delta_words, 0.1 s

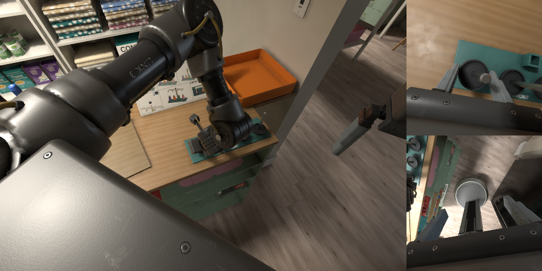R 272 256 132, 0 100 0, 87 0 -49, 110. L -9 609 394, -19 87 46, 93 0 37, 57. Base. Head 29 54. Camera 1526, 0 81 58, 100 0 0

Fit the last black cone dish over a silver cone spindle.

R near 1 tipaway 0 L down 15 near 1 tipaway 0 close 10 B500500500
